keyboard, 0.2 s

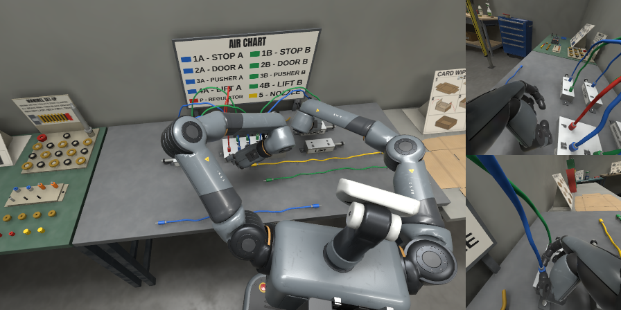R 314 800 845, -18 74 65, 98 12 12, 1, tips 17 33 108, 25 57 109, 6 45 63, -14 43 56. L -4 742 613, -28 74 61, 81 -16 57, 10, tips 17 -28 108, 26 -65 109, 6 -43 74, -13 -40 67. Base. Camera 854, -2 77 64, 100 3 0

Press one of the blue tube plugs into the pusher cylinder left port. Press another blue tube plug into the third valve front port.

R> f1 s1 x1 thumb 0 3 -2 index -1 -2 -2
